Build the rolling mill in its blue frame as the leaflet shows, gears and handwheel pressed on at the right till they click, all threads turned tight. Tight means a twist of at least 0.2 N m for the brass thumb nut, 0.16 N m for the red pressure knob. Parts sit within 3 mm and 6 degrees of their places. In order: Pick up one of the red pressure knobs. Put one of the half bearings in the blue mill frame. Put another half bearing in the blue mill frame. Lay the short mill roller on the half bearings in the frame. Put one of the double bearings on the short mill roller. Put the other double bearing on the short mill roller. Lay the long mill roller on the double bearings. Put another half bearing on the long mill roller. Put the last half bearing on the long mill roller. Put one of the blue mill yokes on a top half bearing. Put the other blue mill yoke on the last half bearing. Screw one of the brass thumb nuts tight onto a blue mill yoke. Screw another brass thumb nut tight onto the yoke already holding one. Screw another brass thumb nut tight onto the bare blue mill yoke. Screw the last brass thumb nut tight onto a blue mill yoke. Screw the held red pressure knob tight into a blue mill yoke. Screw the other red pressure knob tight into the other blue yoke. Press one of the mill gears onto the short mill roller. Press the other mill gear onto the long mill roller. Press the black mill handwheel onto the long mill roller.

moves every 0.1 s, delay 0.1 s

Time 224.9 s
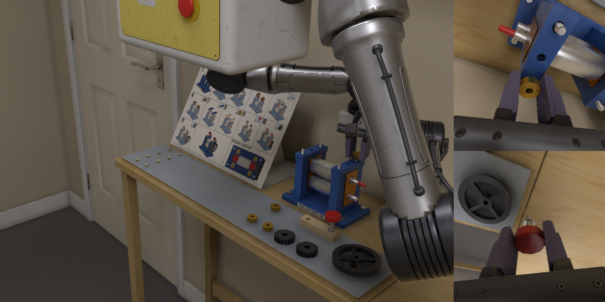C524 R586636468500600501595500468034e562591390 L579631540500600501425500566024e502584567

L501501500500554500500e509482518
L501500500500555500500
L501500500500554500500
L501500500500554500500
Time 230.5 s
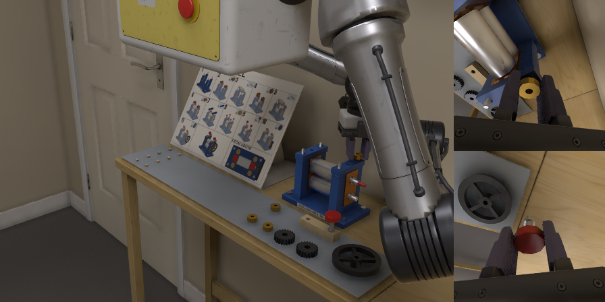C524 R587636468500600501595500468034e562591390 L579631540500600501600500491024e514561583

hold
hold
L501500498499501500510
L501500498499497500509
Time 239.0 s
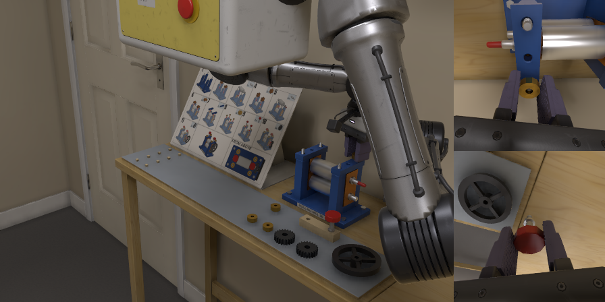C524 R586637468500600501595500468034e562592390 L579631539500600500459500591024e505578573

L502500500500556500500
L502500500500556500500
L502500499500556500500
L502500499500557500500
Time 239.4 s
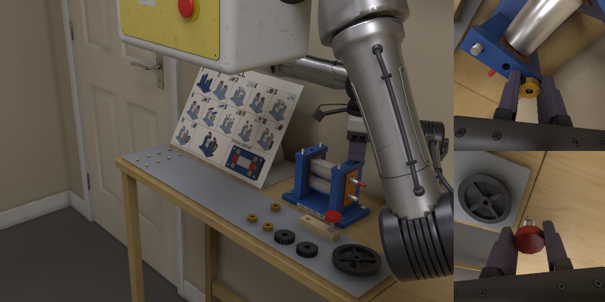C524 R586637468500600501595500468034e562591390 L579631540500600501547500588024e509569579

L502500499500557500500
L502500499500556500500e511482508
L502500499500556500500
L501500498500556500500
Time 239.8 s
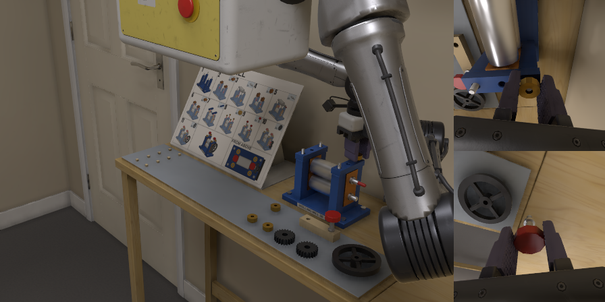C524 R586637468500600501595500468034e562591390 L579631540500600501593500536024e512564582

L501500498500553500500
L501500498500533500500
L500500498500513500500
hold
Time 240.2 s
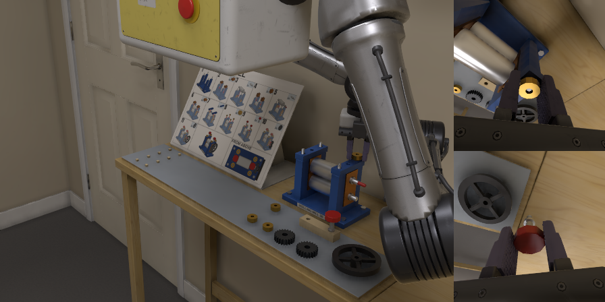C524 R586636468500600501595500468034e562592390 L579631540501600501595500469024e515559583

hold
L500500498500500501510
L500500498500496501508
L500500498500478500500
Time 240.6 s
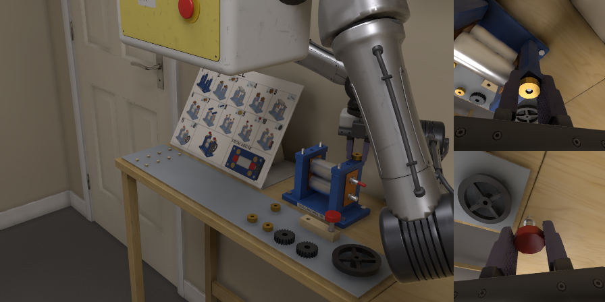C524 R587636468500600501595500468034e562592390 L579631540500600501595500467024e515559583

L500500498499457500500
L501500498499447499500e493512496
L501500498500444499500
L501500498500444499500
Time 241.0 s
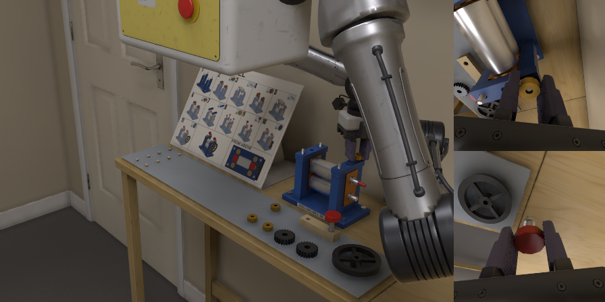C524 R586636468500600501595500468034e562591390 L579631540500600501593500537025e512564582

L501500499499444499500
L500501500499444500500
L500501501500445500500
L500500500500445500500e492515491
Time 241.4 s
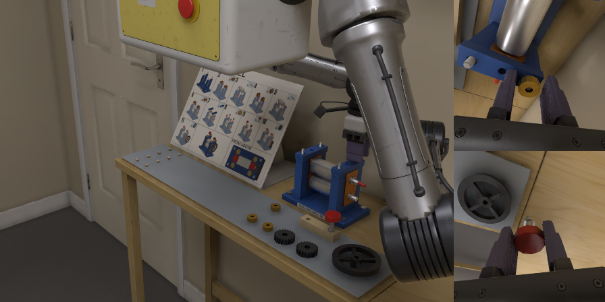C524 R586636468500600501595500468034e562591390 L579631540500600500537500593032e508571578

L500500499500445500500
L500500500500445499500
L500500500501445499500
L499500500500445500500
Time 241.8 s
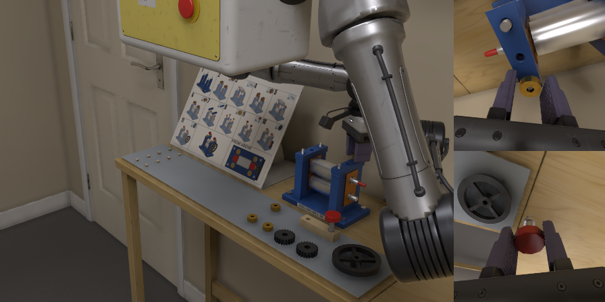C524 R586636468500600501595500468034e562591390 L579631539500600501458500591032e505578573

L500500500500445500500e493514485
L500500500500445500500
L501500500500445500500
L500501500500445500500
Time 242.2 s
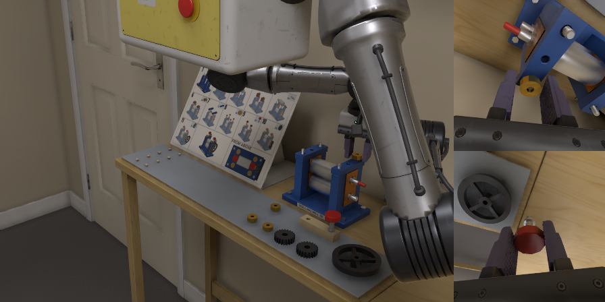C524 R587636468500600501595500468034e562591390 L579631540500600500409500541032e503583568

L500500500501445499500e494515480
L500500500501445499500
L500500500500449500483
L500500499500468500500
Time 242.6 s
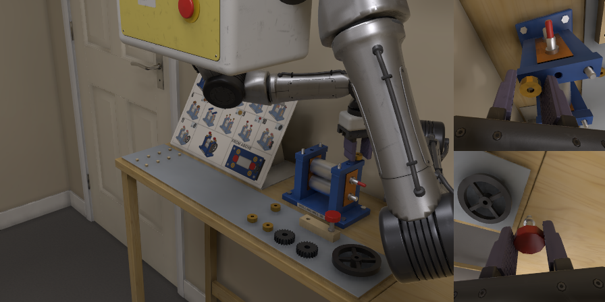C524 R586636468500600501595500468034e562591390 L579631540500600500411500455032e499591556

L500500499500492500500
L500500501500521500500e502494513
L500501501500543500500
L500500501500553500500
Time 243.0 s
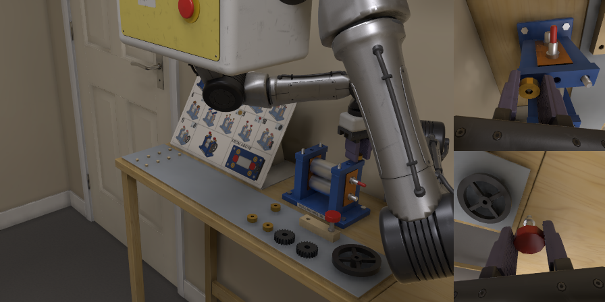C524 R586636468500600501595500468034e562592390 L579631539500600500403500475025e500590559

L501500501500555500500
L501500501500556500500e507482524
L501500501501556500500
L501500501501556500500
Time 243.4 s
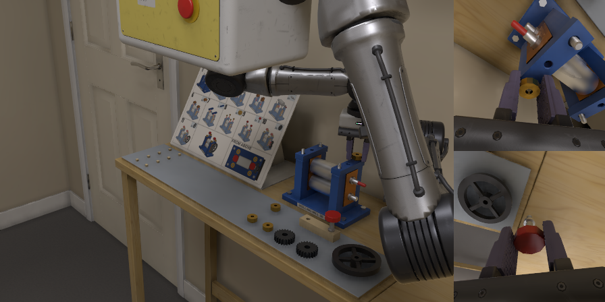C524 R586636468500600501595500468034e562591390 L579631539500600500415500552024e502583568

L502500501500556500500
L502500501500556500500
L502500501500556500500e510481515
L502500500500556500500
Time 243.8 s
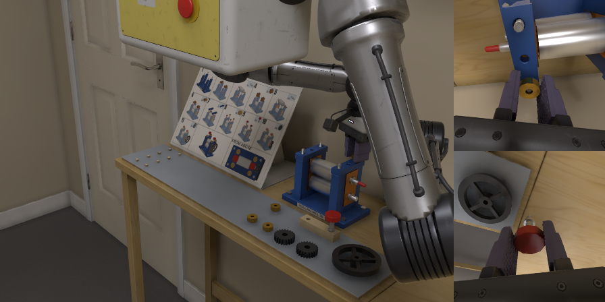C524 R586637468500600501595500468034e562591390 L578631539500600500479500598024e506576575

L503500500500556500500
L503500500500555500500
L503500499500556500500
L502500499500556499500e511482510
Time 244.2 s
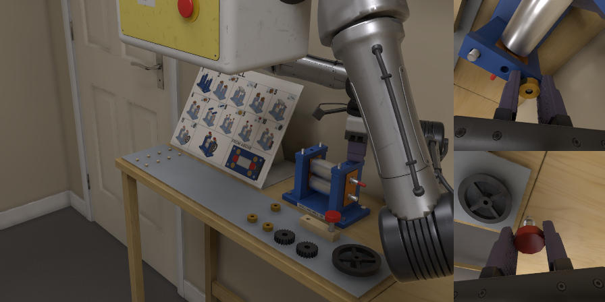C524 R586637468500600501595500468034e562591390 L579631540499600501547500588024e508571578

L502500499500556499500
L502500498500556500500
L502500498500556500500
L501500498500556500500
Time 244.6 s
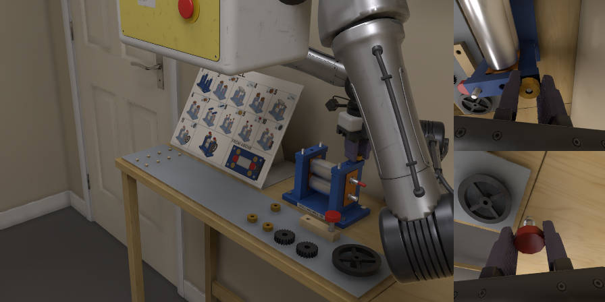C524 R586636468500600501595500468034e562592390 L579631540500600501599500516024e513562582

L501500498500552500500
L501500498500533500500
L500500498500513501500
hold
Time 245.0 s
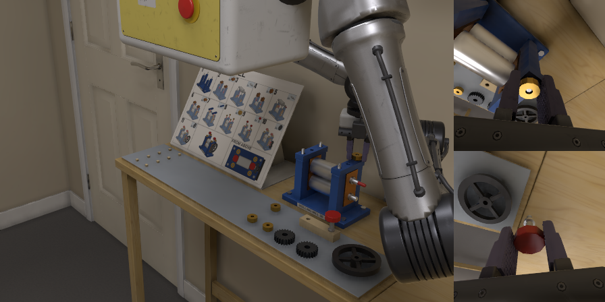C524 R586636468500600501595500468034e562592390 L579631540500600501594500467024e515559583

hold
L500500498499500500510
L500500498499496500508
L500500498500477500500
L500500498500457500500e495509497
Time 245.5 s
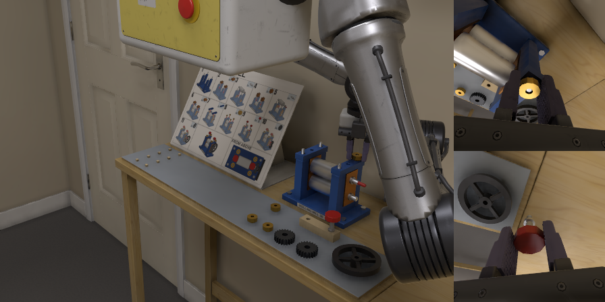C524 R587636468500600501595500468034e562592390 L579631540500600501596500472025e515560583

L500500499500446500500
L500500501500444500500
L500501501500445500500
L500501500500445499500
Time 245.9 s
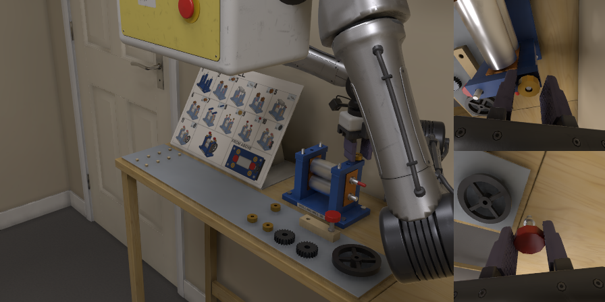C524 R587636468500600501595500468034e562592390 L579631539500600501588500547032e512566581

L500500500500445499500e492514493
L500500500500445500500
L500500500500445500500
L500500499500445499500
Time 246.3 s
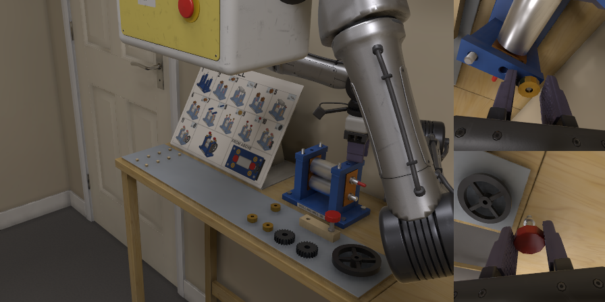C524 R587636468500600501595500468034e562591390 L579631540500600500527500596032e508572577

L500500499500445499500
L500500500500445500500e493515488
L500500500500445500500
L500500500500445500500
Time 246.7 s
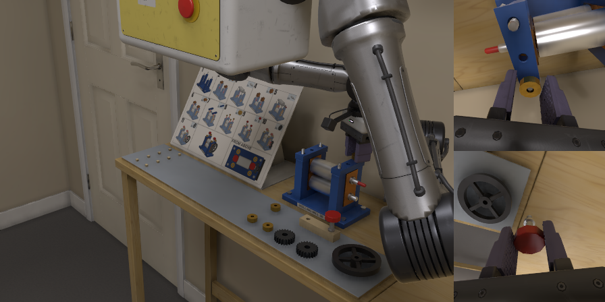C524 R586636468500600501595500468034e562591390 L579631539500600500449500586032e504579572

L500501499500445500500
L500501500500445500500
L500500500501445499500e493514482
L500500500501445499500
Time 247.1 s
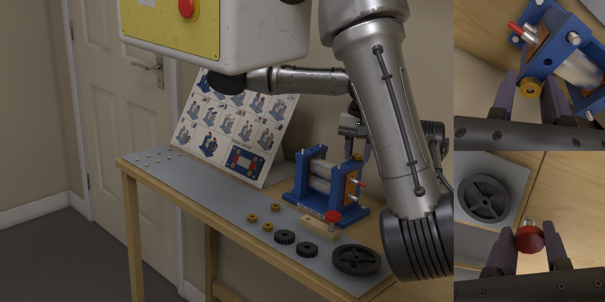C524 R587636468500600501595500468034e562591390 L579631540500600500403500522032e501586564

L501500500500445499500
L500500500500449500483
L500500500500468500500
L500500500500491500500
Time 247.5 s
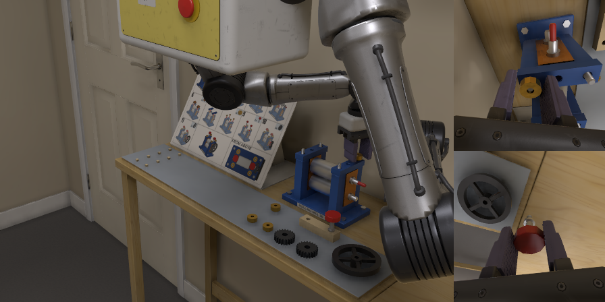C524 R586636468500600500595500468034e562591390 L579631539500600500414500450032e499592555

L500500500500519500500e502494513
L500500500500541500500
L500500501500552500500
L501500501500554500500
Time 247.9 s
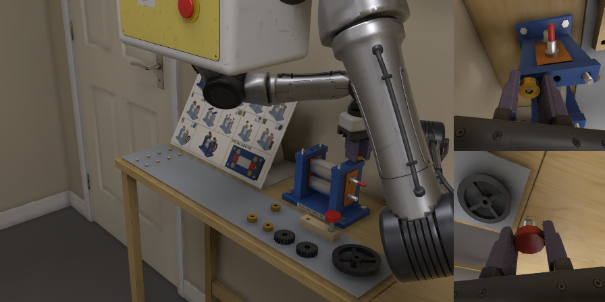C524 R586636468500600501595500468034e562591390 L579631539500600500402500482024e500588561

L501500501501554500500e507483522
L501500501501554500500
L501500501500554500500
L502500501500551500500
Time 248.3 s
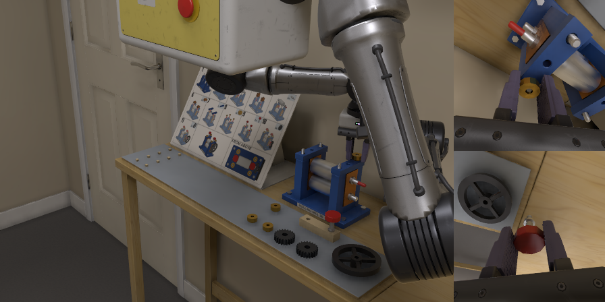C524 R586636468500600501595500468034e562591390 L579631539500600501412500548024e502583568

L502500501500533500500
hold
L501500500500503500500
hold
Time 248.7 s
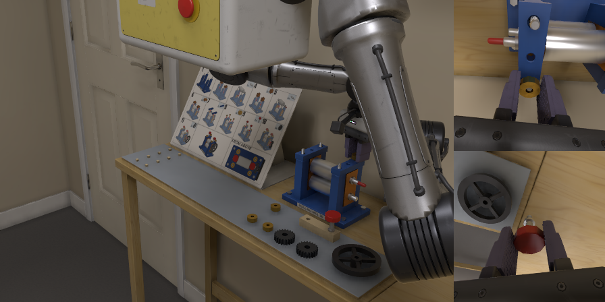C524 R586636468500600501595500468034e562591390 L579631540500600500444500583024e504579572

L501500500500504500500
L501500500500520500500
L501500500500535500511e507487511
L501500500500527500500
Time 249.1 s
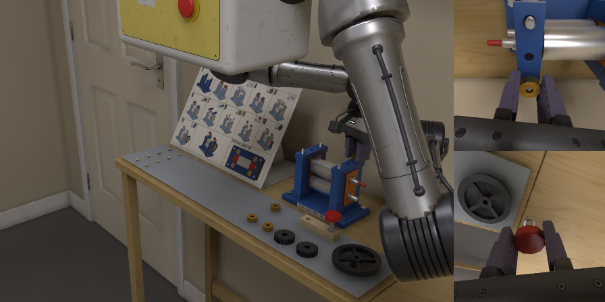C524 R586636468500600501595500468034e562591390 L579631540500600500460500592024e505577574

L500500499500512500500
hold
hold
hold
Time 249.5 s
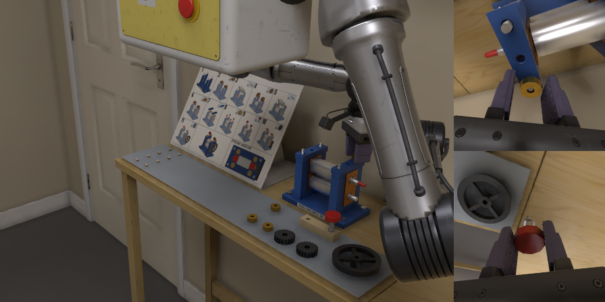C524 R586636468500600501595500468034e562591390 L579632539500600500477500597035e506576575

L500500501500479500500
L500500500500457500500
L500500499500448500500
L500500500500448500500
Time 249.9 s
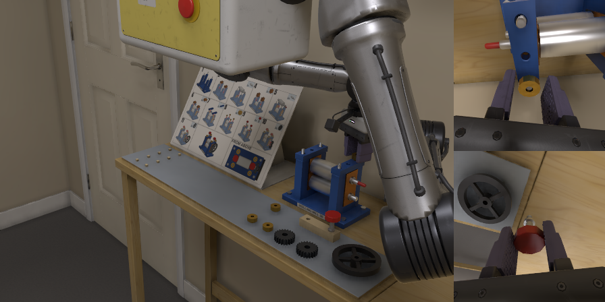C524 R586636468500600501595500468034e562591390 L579631539500600500441500581035e504580571

L500500500500448500500e494514485
L500500500501449500500
L500500500501449499500
L500501499500448499500
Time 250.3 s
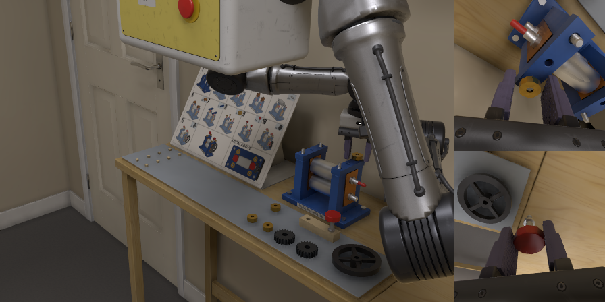C524 R587636468500600501595500468034e562591390 L579631540500600501402500518035e501587563

L500501499500448500500e495513479
L500500500500452500480
L501499501501469500500
L500500500500492500500
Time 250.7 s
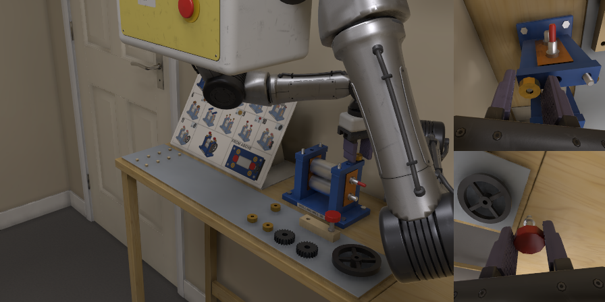C524 R587636468500600501595500468034e562591390 L579631539500600500414500449035e499591555

L500500500500518500500
L500500501500536500500
L501500501500545500500e505487522
L501500501500548500500
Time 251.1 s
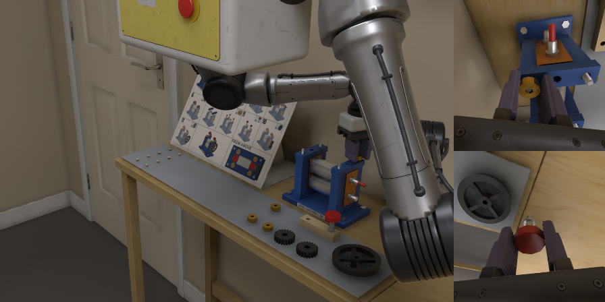C524 R586636468500600501595500468034e562591390 L579631539500600500405500469025e500590558

L501500501500548500500
L501500500500547500500
L501500500500547500500
L501500500500548500500e507484518
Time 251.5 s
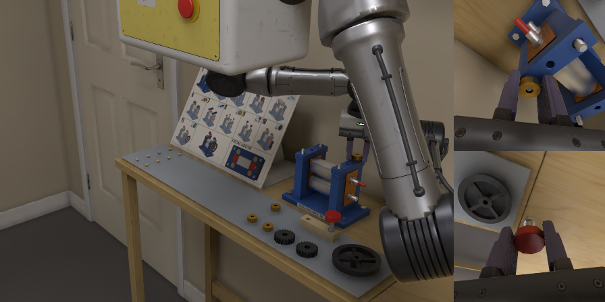C524 R586636468500600501595500468034e562591390 L579632539500600501410499543025e503583568

L501499500500548500500
L501499500499544500500
L500499499499529501500
hold
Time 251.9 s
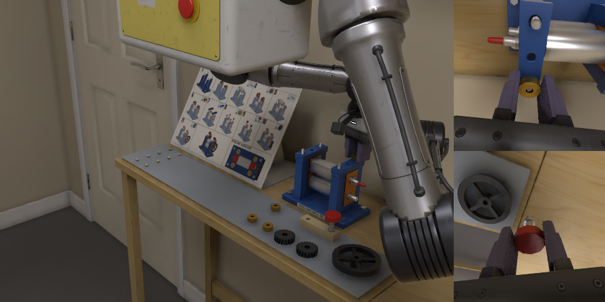C524 R586636468500600501595500468034e562591390 L579632540500600500454500589025e505578573

hold
hold
L501499500500519500500
L501499500500536500510
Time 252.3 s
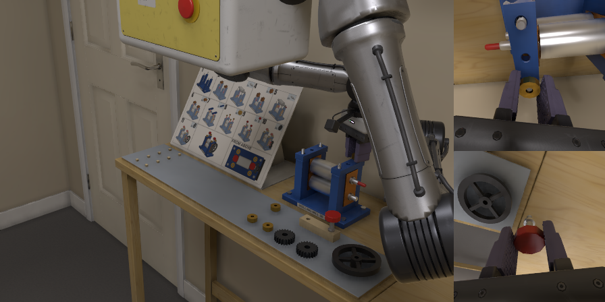C524 R586636468500600501595500468034e562591390 L579632539500600500460500591024e506577574

L501500500500528500500
L500500499500511500500
hold
hold
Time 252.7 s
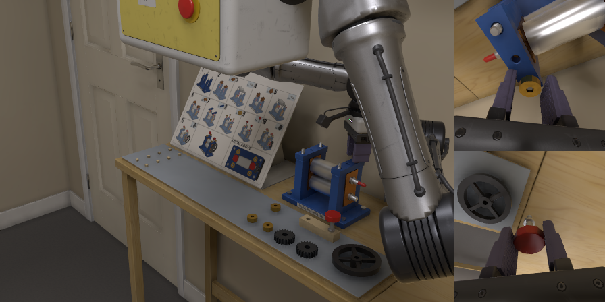C524 R587636468500600501595500468034e562591390 L579631539500600500490500600034e507575575

L500500501
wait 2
L500489500
L499476500e503490509
L499462500
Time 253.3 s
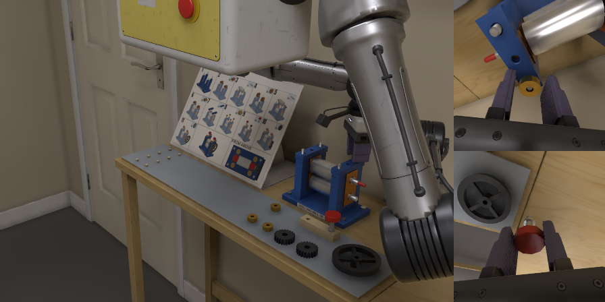C524 R586636468500600501595500468034e562591390 L579630539500600500490500600034e507574576

L497456498500497500503
L487468493500487500500
L476488488500476500500
L469510485500470501500
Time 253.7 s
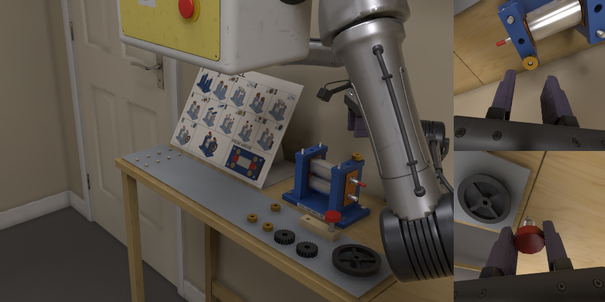C524 R587636468500600501595500468034e562591390 L575614538501600501478500598035e504572580

L468523484500468501500
L468528485500467500500
L468528484500468500500
L468528484500468500500e469524485
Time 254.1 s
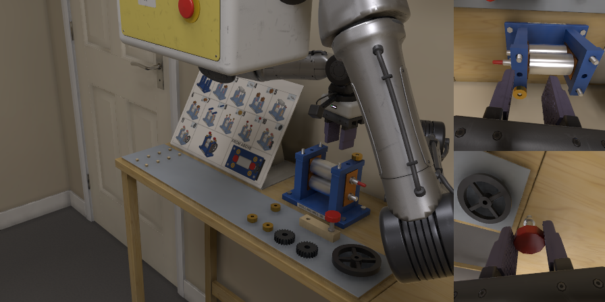C524 R587636468500600501595500468034e562591390 L564621532500600501441500581037e496581576

L469528485500468500500
L469527485500468500500
L468527485500468500500
L468528485500468500500
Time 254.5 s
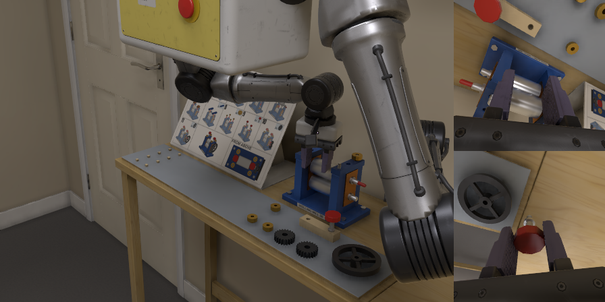C524 R587636468500600501595500468034e562591390 L549634524500600500408500539037e478594566

L468528485500468500500
L469527484500468500500e463514477
L469527484500468500500e464511477
L469527485500469499500
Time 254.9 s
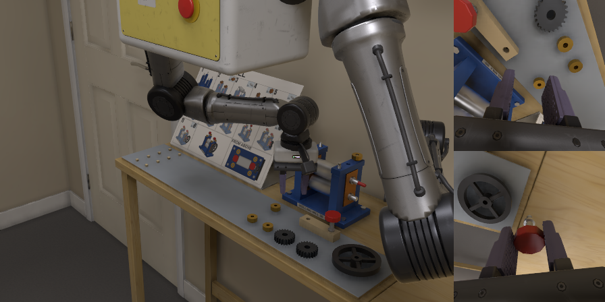C524 R586636468500600501595500468034e562591390 L537645519499600500400499499037e466599559

L471526486500471500500
L479523490500479500500
L490519495500489500500
L497511499
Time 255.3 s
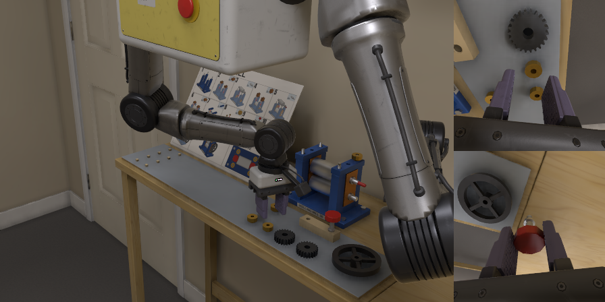C524 R586637468500600500595500468034e562591390 L525656513500600500409500459037e452602548

hold
hold
hold
L500507500
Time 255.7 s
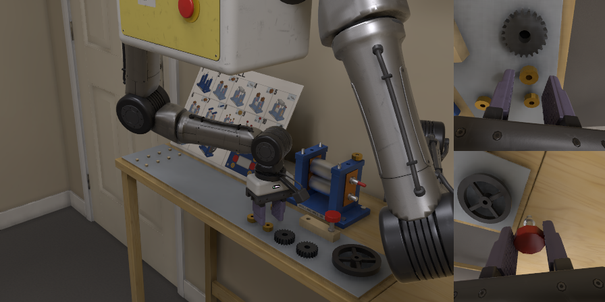C524 R586636468500600501595500468034e562591390 L524659513500600500410500456037e451602547

L500513500500499500500
L500515500e502500500
L500512501
L500507501
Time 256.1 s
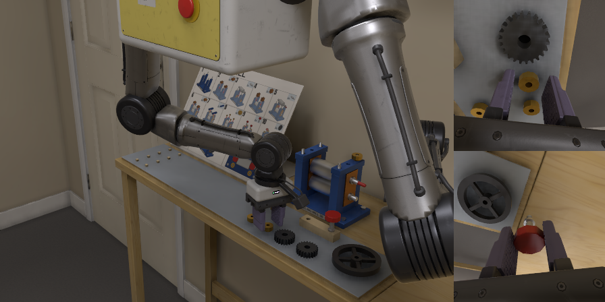C524 R586636468500600501595500468034e562591390 L524663513500600500410500456037e451603546

L500503500
hold
hold
L500499500500500500463
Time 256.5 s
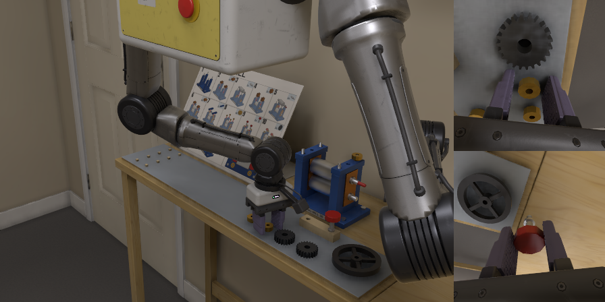C524 R587636468500600501595500468034e562591390 L524665513500600500410500456037e452603546

hold
L500500500
hold
hold
